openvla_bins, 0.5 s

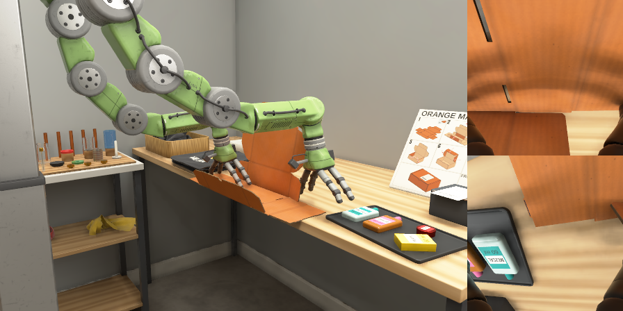R 264 126 1116, 20 97 10, -34 -3 94, 126, tips 19 -101 127, 18 102 129, -18 102 129, -18 -102 129. L -13 99 1437, 19 93 31, -55 -16 82, 126, tips 19 101 127, 18 -102 128, -18 -102 129, -18 101 130. Base. Camera 1211, -1 -98 -21

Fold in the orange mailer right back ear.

93 120 138 126 89 122 255 128 128 128 128 129 127 128 128 128 128 128 128 128 128 128 128 128 128 255 128 128 128 128 128 128 128 128 128 128 128 128 128 128 128
